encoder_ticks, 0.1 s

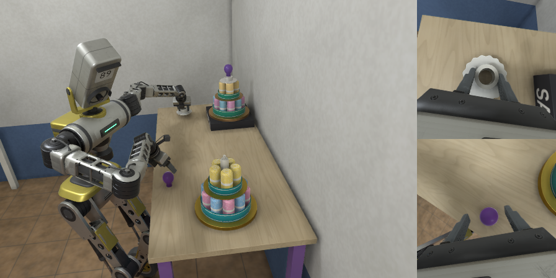R joints 80 6 -96 122 -124 69 49, 268 132 902, 16 48 -86, 95 -33 0, 78. L joints 104 122 -116 60 -122 55 64, -4 847 852, -19 54 -82, 94 34 0, 48. Torso joints 389. Base. Camera 935 -900 1707, -35 80 -48, 92 38 -5
2961,2117,958,3431,634,2828,2610,78,3236,3435,733,2733,656,2675,2778,48,389,0,0,2048

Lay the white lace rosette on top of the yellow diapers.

2958,2118,955,3430,631,2826,2610,78,3196,3491,801,2893,622,2717,2782,45,390,0,0,2048
